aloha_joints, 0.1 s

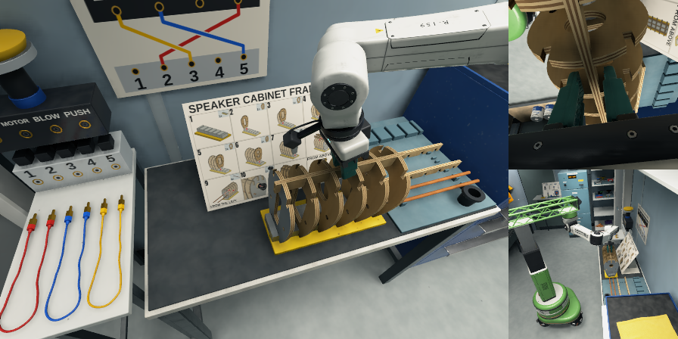R joints 85 93 -102 120 -103 96 -27, 611 -232 226, -15 -30 -94, 88 -47 1, 26. Torso joints 443. Base. Head -44 50. Camera 498 141 624, 46 -45 -77, -69 -72 0
[1.492, 1.616, -1.780, 2.087, -1.798, 1.668, -0.474, 0.28, 0.443, 0.000, 0.000, 0.000, -0.768, 0.874]

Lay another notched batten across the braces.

[1.525, 1.664, -1.730, 2.086, -1.743, 1.679, -0.519, 0.28, 0.443, 0.000, 0.000, 0.000, -0.767, 0.874]
